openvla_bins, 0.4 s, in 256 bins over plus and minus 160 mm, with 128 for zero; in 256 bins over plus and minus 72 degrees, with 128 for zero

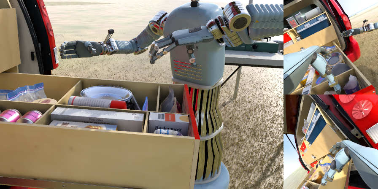R -276 -191 1226, 20 43 -88, -97 -8 -25, 108, tips 16 23 126, 25 155 127, 7 155 127, -11 156 122, -28 156 103. L 108 -115 959, -10 82 56, 99 14 -3, 108, tips 17 -18 125, 24 -158 126, 6 -159 126, -11 -159 121, -28 -157 102. Camera 491, 5 -94 -33

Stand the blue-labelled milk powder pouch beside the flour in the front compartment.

127 127 131 128 129 128 255 128 128 128 128 128 128 128 128 128 128 128 128 128 128 128 114 106 93 140 130 130 255 128 128 128 128 129 128 128 128 128 128 128 128 128 129 129
